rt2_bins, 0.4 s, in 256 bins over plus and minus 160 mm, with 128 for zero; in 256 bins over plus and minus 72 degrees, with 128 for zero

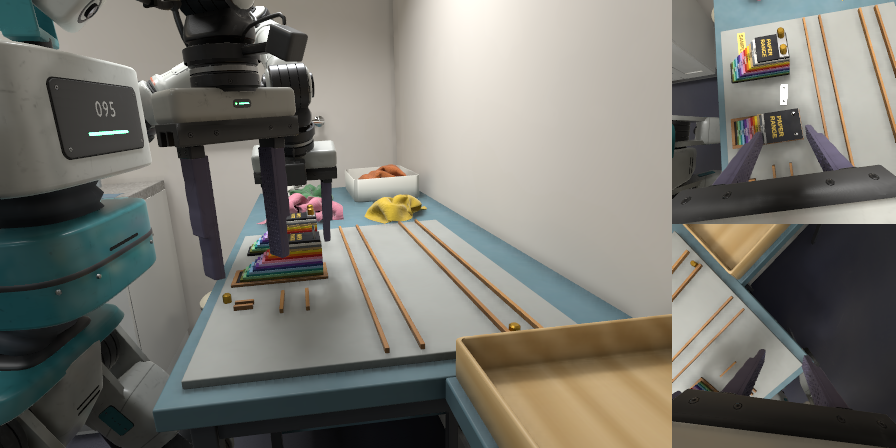R 370 -180 159, 0 0 -100, -71 -71 0, 68. L 392 111 94, -4 33 -94, 99 11 -1, 78. Base. Camera 479 -587 294, -3 97 -26, 100 2 -7

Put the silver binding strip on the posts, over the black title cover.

0 128 128 128 128 128 128 120 128 137 160 124 128 126 179 128 128 128
